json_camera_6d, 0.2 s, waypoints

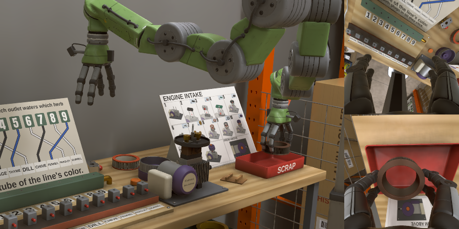R 393 119 2166, -5 98 21, -72 11 -69, 88, tips 18 -54 148, 18 50 147, -18 49 147, -18 -52 146. L -217 -53 1639, -5 98 21, 31 -18 93, 126, tips 18 74 147, 18 -74 147, -18 -74 147, -18 74 147. Base. Camera 635, 5 -98 -21
{"right": {"position": [0.393, 0.119, 2.166], "rotation": [0.696, 0.187, -0.693, -0.716, 0.111, -0.689], "gripper": 0.088, "thumb": [0.018, -0.054, 0.148], "index": [0.018, 0.050, 0.147], "middle": [-0.018, 0.049, 0.147], "ring": [-0.018, -0.052, 0.146]}, "left": {"position": [-0.217, -0.053, 1.639], "rotation": [-0.950, -0.115, 0.292, 0.309, -0.182, 0.934], "gripper": 0.126, "thumb": [0.018, 0.074, 0.147], "index": [0.018, -0.074, 0.147], "middle": [-0.018, -0.074, 0.147], "ring": [-0.018, 0.074, 0.147]}, "base": [0.000, 0.000, 0.000]}

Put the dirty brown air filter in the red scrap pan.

{"right": {"position": [0.393, 0.120, 2.166], "rotation": [0.690, 0.187, -0.699, -0.722, 0.108, -0.683], "gripper": 0.073, "thumb": [0.018, -0.047, 0.148], "index": [0.018, 0.034, 0.147], "middle": [-0.018, 0.033, 0.147], "ring": [-0.018, -0.032, 0.146]}, "left": {"position": [-0.217, -0.053, 1.638], "rotation": [-0.950, -0.115, 0.291, 0.309, -0.182, 0.934], "gripper": 0.126, "thumb": [0.018, 0.074, 0.147], "index": [0.018, -0.074, 0.147], "middle": [-0.018, -0.074, 0.147], "ring": [-0.018, 0.074, 0.147]}, "base": [0.000, 0.000, 0.000]}
